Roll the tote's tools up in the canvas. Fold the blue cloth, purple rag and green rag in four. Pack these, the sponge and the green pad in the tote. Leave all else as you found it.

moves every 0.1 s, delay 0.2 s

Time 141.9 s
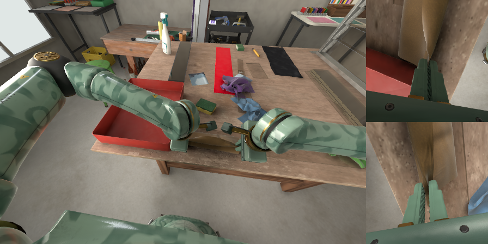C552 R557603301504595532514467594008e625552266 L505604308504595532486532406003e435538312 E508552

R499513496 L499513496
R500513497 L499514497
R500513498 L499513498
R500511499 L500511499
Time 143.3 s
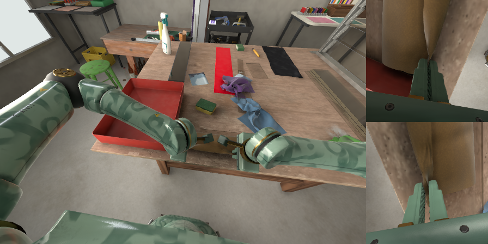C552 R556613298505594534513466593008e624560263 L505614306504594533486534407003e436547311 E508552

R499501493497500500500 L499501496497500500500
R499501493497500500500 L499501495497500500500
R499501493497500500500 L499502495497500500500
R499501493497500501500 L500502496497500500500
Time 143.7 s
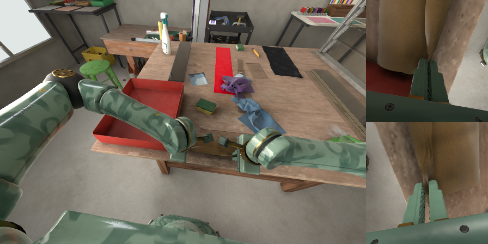C552 R556614296504595530514469594008e624560263 L505614305504595530487530406003e436547311 E508552

R499500495497500501500 L500501497
R499500496 L499500497499500500500
R500500498
hold
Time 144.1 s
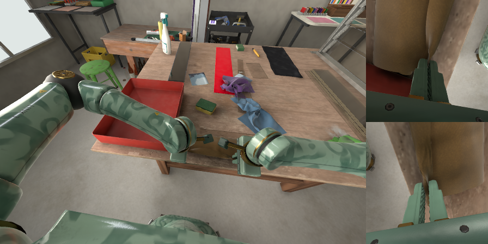C552 R556614294503596526514473595008e625560263 L505615303504596527486527405003e435548311 E508552

hold
hold
hold
hold
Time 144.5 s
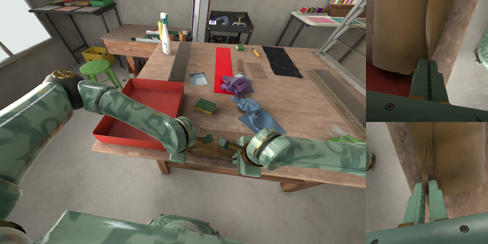C552 R556614294503596526514474595008e625560263 L504615303504596526486527405003e435548311 E508552

hold
hold
hold
R500499497499500500509 L500499498499500501514
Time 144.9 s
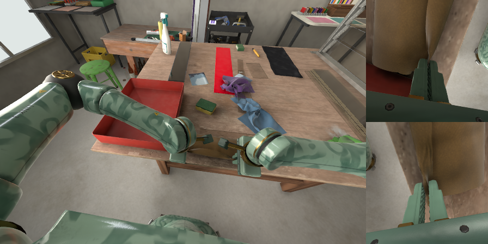C552 R556614294503596526514474595008e625560263 L504615303504596526486527405003e435548311 E508552

R500497496499500499525 L499497496499500501529
R500493497499500499500 L499493497499500501500
R500490500498499500503 L500490499498500501504
R500488503498500500500 L501488502
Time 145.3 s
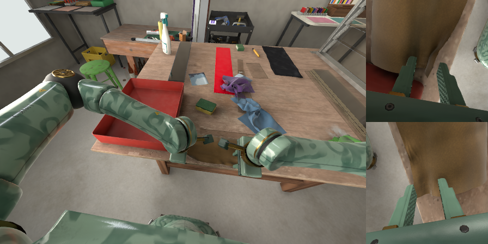C552 R556614293504597525514475596033e624559263 L504614302503597525486526404032e435547311 E508552

R501488505497500500504 L501488504497500500504
R501488506497500500500 L500487505497500500500
R501488506497500500503 L501488505497500500506
R502488506497500500500 L502488505497500501500
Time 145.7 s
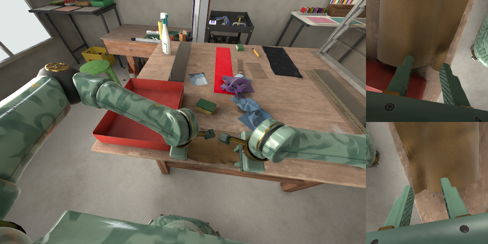C552 R556609294503598522513478597040e624556265 L504610303503598522486522403040e435544312 E508552

R503489506496500501503 L502489505496499501506
R504490506495500501500 L502489505496500501500
R504489506495500501500 L503490504495500501506
R504489507496500500500 L503490504495500501500
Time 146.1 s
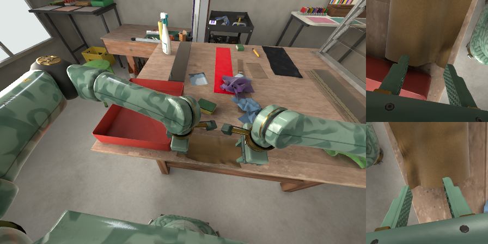C552 R557604297502599516514483598046e625552266 L505605305502599517487517402052e435540312 E508552

R504490506496500500504 L503490504495500501503
R503491505496500500500 L502491503496500500500
R502493503497500501500 L502493502
L501496501499500500500
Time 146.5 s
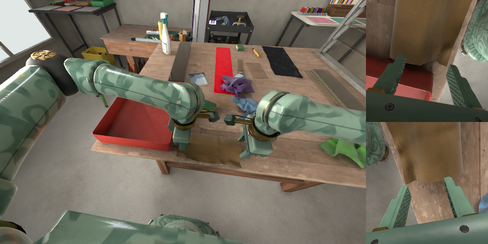C552 R559600300502599510514490599050e625548267 L507601307501600510486510401061e435537312 E508552

R500499500
hold
hold
R506498500 L503500501500500500503
R513496500499501500500 L508500502499500500511
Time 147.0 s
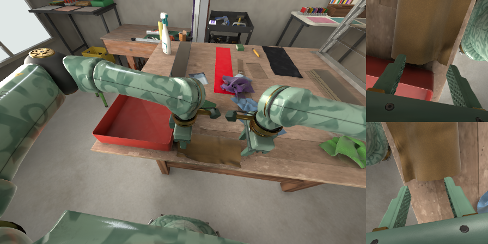C552 R559599300501600508514492599050e625547267 L507600308501600508486508401061e435536312 E508552

R521493500498502500500 L514500503
R525491500498502500500 L518500503498500500507
R528490500498502500500 L520500504498500500500
R529490500498503500500 L520500504498500500507
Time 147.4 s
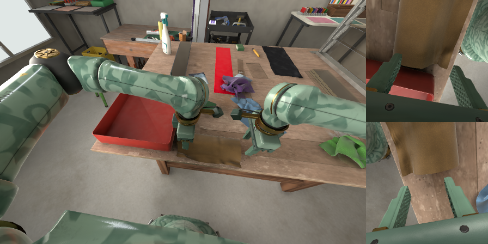C552 R564597300501600507515493599050e628546264 L510600309501600507486507401072e438537312 E508552

R529490500498503500500 L520500504498500500500
R529490500498502500500 L519500504498500500507
R528491500498502500500 L519500504498500500500
R528491500498502500500 L519501505498500500508
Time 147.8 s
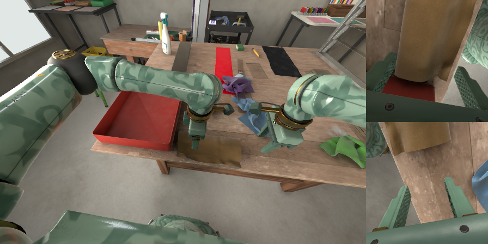C552 R576593301501600504519496598050e633543255 L518600311500600504486504401086e447537313 E508552

R528490500498502500500 L518502505
R529490500498503500497 L517504504499500500500
R528491500498504500500 L513506503
R529491500499504500496 L509508503
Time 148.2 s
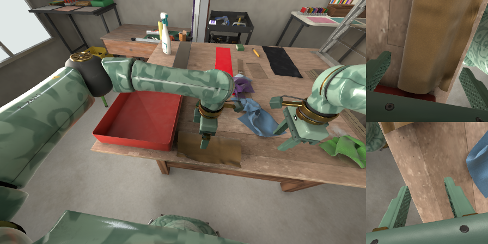C552 R588590301500600501521499598050e637540248 L526601313500600501486501401101e454538312 E508552

R529491500500504499500 L505510503
R528491500500504499497 L504511502
R529491499500504499500 L504513502
R528491499500503500500 L503515501
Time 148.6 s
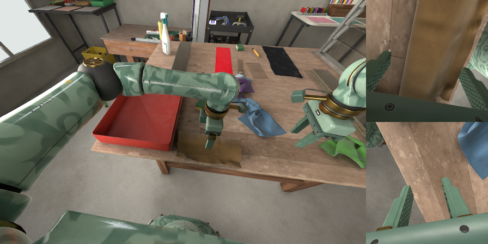C552 R600586301500600500527500596043e640538241 L530604314500600500486500401101e459541311 E508552

R526492498500502500500 L502521501
R523492498 L501525500
R517494498 L500523500
R512495498 L500517500
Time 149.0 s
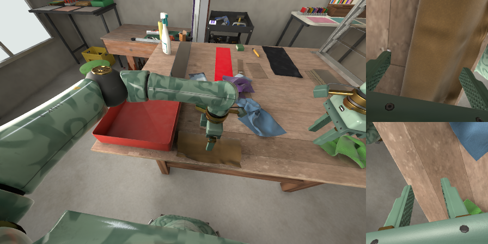C552 R613582300500600500531500595040e642537234 L532613315500600500486500401101e461548310 E508552

R506497498 L500509500
hold
hold
hold
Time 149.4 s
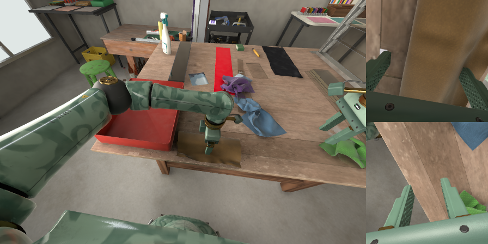C552 R617581300500600500531500595040e642536233 L532619315500600500486500401101e461551309 E508552

L500499499500500500496
hold
L500499499500500500497
hold
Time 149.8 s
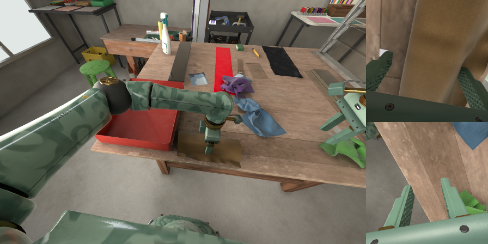C552 R617581300500600500531500595040e642536233 L532619315500600500486500401097e461551309 E508552

L499499499500500500496
hold
L499500499500500500497
L500500499
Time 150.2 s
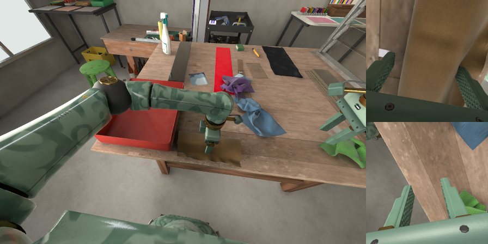C552 R617581300500600500531500595040e642536233 L532618315500600500486500401090e461551310 E508552

L500500499500500500496
hold
L500499499500500500497
hold
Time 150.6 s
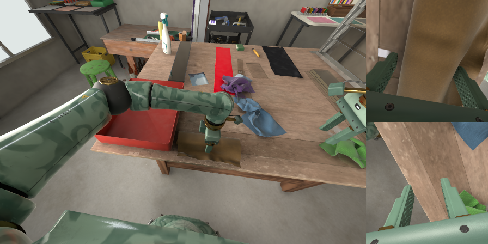C552 R617581300500600500531500595040e642536233 L532619315500600500486500401083e461551310 E508552

L500499499500500500496
hold
L499500499500500500497
hold
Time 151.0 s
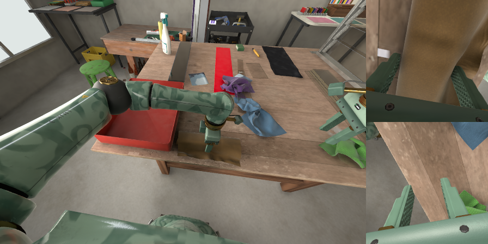C552 R617581300500600500531500595040e642536233 L532618314500600500486500401076e461551310 E508552

L500500499500500500496
hold
L500499499500500500496
L499499499
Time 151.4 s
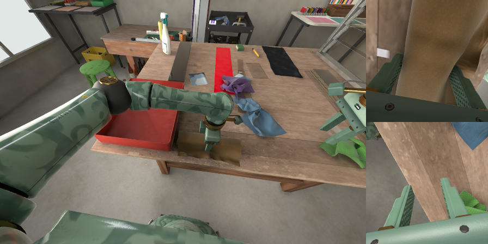C552 R617581300500600500531500595040e642536233 L532619314500600500486500401069e461551310 E508552

hold
hold
L500500499500500500496
hold
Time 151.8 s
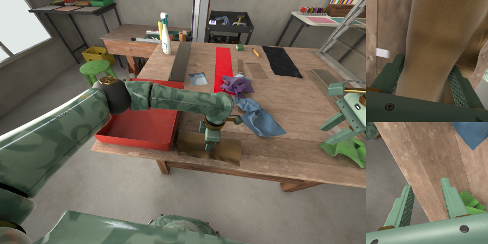C552 R617581300500600500531500595040e642536233 L532618314500600500486500401065e461551310 E508552

L500500499500500500496
hold
L500500499500500500496
hold
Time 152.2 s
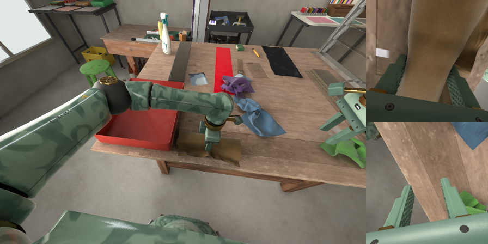C552 R617581300500600500531500595040e642536233 L532619314500600500486500401058e461551310 E508552

L499500499500500499496
hold
L500500499500500500500
hold
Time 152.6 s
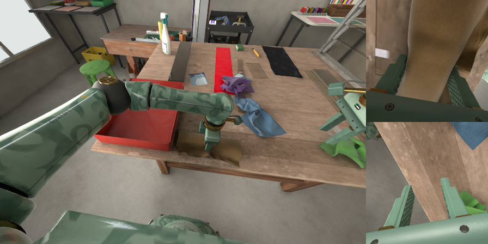C552 R617581300500600500531500595040e642536233 L532619314500600500486500401058e461551310 E508552

hold
hold
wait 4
L500496500
L500492500
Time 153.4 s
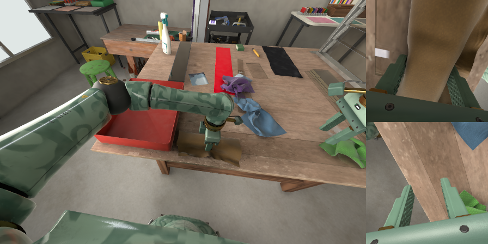C552 R617581300500600500531500595040e642536233 L532619314500600500486500401058e461551310 E508552

L500486500
L499483500500500500496
L499482501500500500496
L500481501500500500496
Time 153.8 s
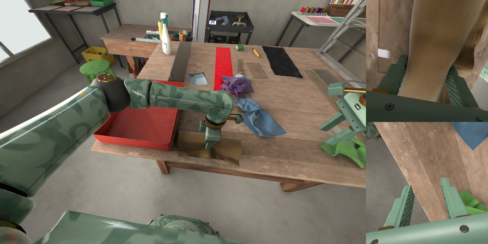C552 R617581300500600500531500595040e642536233 L532616314500600500486500401054e461549310 E508552

L499483502500498500496
L498486502500496500496
L498492501500497500496
L499497500500499500496
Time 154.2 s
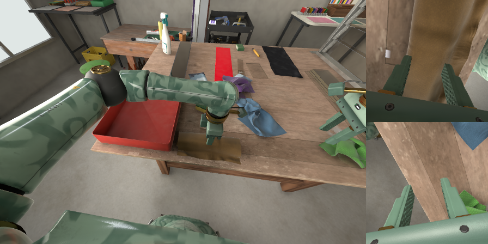C552 R617581300500600500531500595040e642536233 L532608314500600500487500401046e460544311 E508552

L500500500500500500496
L500500500500500500496
L500499499500500500496
L499499499500500500496
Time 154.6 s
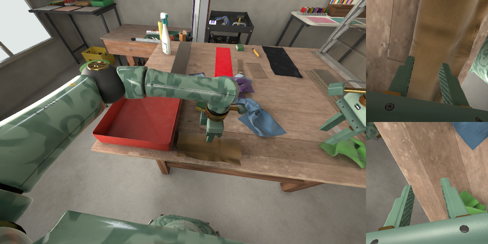C552 R617581300500600500531500595040e642536233 L531606315500600500490500401038e460543311 E508552

L499499499500500500497
L500500500
hold
hold
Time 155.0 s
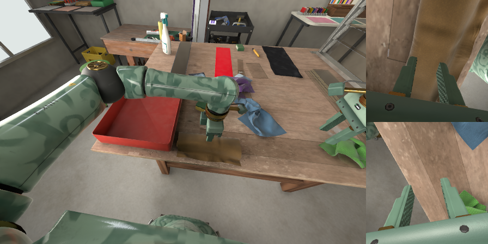C552 R617581300500600500531500595040e642536233 L531606315500600500490500401031e460542311 E508552

R493501500500499500503 L498499499500500500503
R485503502500499500509 L496499500500500500511
R476506503500498500500 L494499500
R469508504500498500507 L493499500500501500507
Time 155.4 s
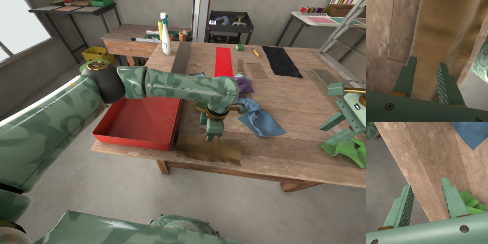C552 R616581300500600500531500595043e642536233 L531606315500600500490500401033e459543311 E508552

R466509504500497500500 L493498500
R466509505500497500506 L493498500500501500508
R466509505500497500500 L492499500
R466508505500498501506 L492499500500501500507
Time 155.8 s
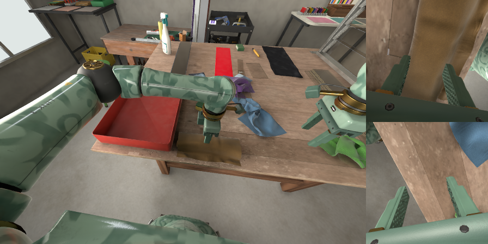C552 R603585302501600499527500596062e640538242 L528606315500600500489500401057e456542312 E508552

R466508505501498501500 L492499500
R466509504501497501507 L493498500500500500507
R466509504500497500500 L493498500500500500500
R466509505500497500506 L493498500500501500508
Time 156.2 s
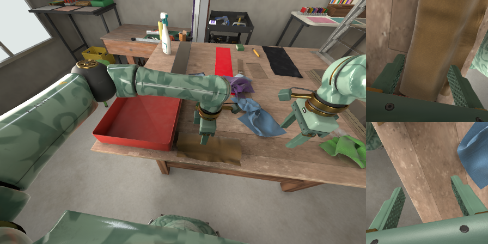C552 R591588304500600500524500597068e637540249 L525606315500600500488500401064e454542312 E508552

R466508505500497500500 L492499500
R467508505500497501506 L492499500500501500507
R466508505500497501500 L493499500
R466509505501497500506 L494499500500500501508
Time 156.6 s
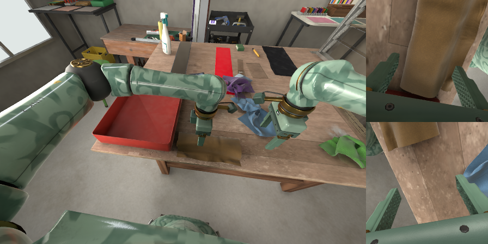C552 R576592306501600500520500598081e631542259 L523605315501600500487500401079e451542312 E508552

R466509505501497500500 L494500500
R467510504 L494501500500501500500
R469514504500498501500 L494503500
R472519504 L494505500
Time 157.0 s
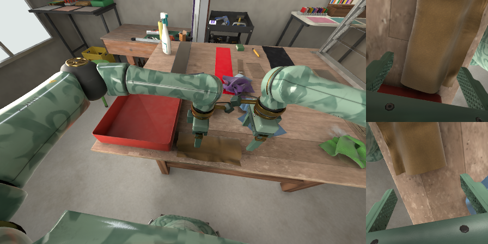C552 R562596309500600500516500599093e623545270 L520605315500600500487500401094e449541312 E508552

R475523503 L496509499
R479526503501500500503 L498514498
R486530502 L499521499
R493532501 L500527500
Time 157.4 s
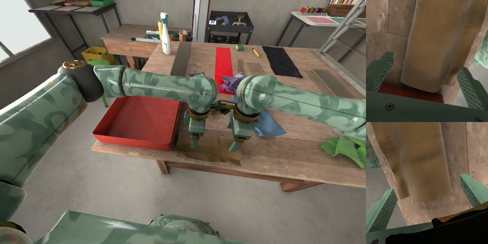C552 R551603310500600500514500599093e614550277 L518607315500600500486500401094e446543312 E508552

R498527500 L500525500
R500520499 L500519499
R500510499 L500509499
R500503499500500500500
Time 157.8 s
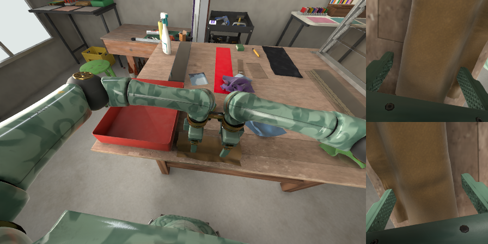C552 R547616311500600500514500599096e610558277 L517617315500600500486500401094e447550311 E508552

hold
hold
R500499500500500500493 L500500500500500500495
hold
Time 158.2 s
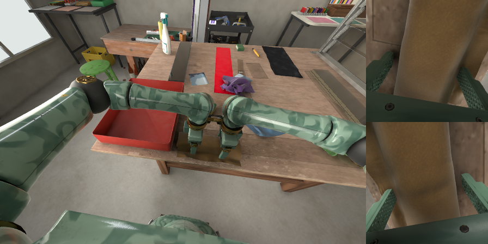C552 R547619311500600500514500599096e610560277 L517620315500600500486500401094e447551311 E508552

hold
hold
R500500499500500500494 L500499499500500500494
hold
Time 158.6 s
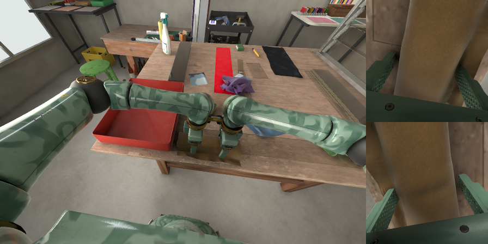C552 R547619311500600500514500599089e610559277 L517620315500600500486500401089e447551311 E508552

R500499499500500500493 L500499500500500500494
hold
hold
hold
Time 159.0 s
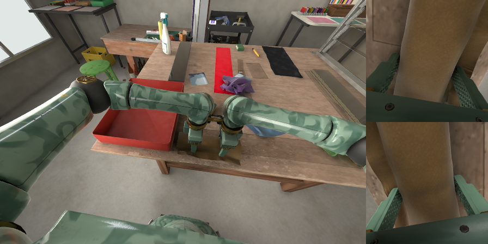C552 R547619311500600500514500599076e610559277 L517620315500600500486500401077e447551311 E508552

hold
hold
hold
hold
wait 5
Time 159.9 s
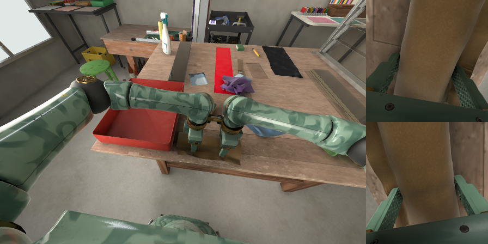C552 R547619311500600500514500599076e610559277 L517620315500600500486500401077e447551311 E508552

hold
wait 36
R500500500500500500490 L500500499500500500490
R500500500500500500490 L500500499500500500490
L500499499500500500504
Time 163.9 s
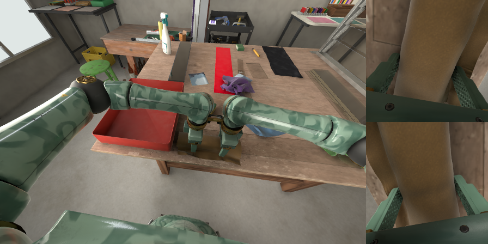C552 R547619311500600500514500599076e610559277 L517620315500600500486500401074e447551311 E508552

R499499499500500500504
hold
L499500500
R500500500500500500490 L499500500500500500490
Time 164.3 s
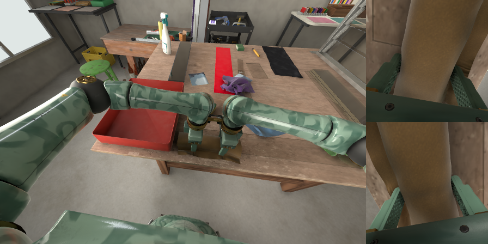C552 R547619311500600500514500599070e610559277 L518620315500600500486500401071e447551311 E508552

R500500500500500500490 L500500500500500500490
L500499499500500500490
R500499499500500500504 L500499499501500500503
hold
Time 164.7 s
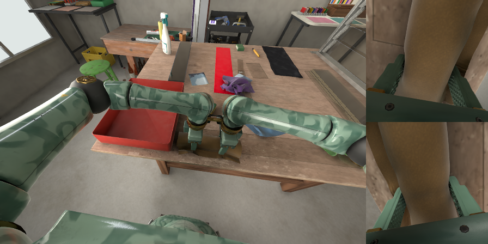C552 R547619311500600500514500599060e610559277 L517620315500600499486499401061e447551311 E508552

L500500500500500500500
hold
R500500500500500500490 L500500499500500500490
R500500500501500500490 L500499499500500500490
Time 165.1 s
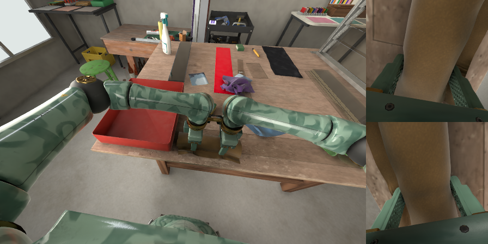C552 R547619311500600500514500599064e610559277 L517620315500600500486500401064e447551311 E508552

hold
R500500499500500500500
hold
hold
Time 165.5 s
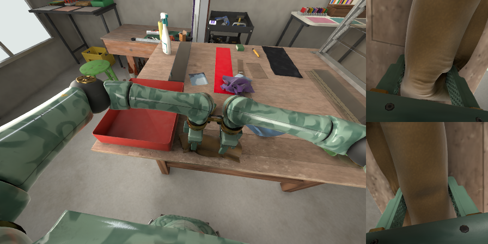C552 R547619311500600500514500599055e610560277 L517620315500600499485499401056e447551311 E508552

L500500500501500500503
R500499499500500500493 L500500500500500500495
hold
hold
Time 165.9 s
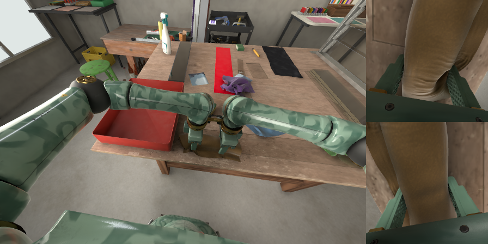C552 R547619311500600500514500599056e610560277 L517620315500600500485500401058e447551311 E508552

hold
hold
R500501500500499500490 L500499500501499500490
R500501500500499500490 L500499500501499500490
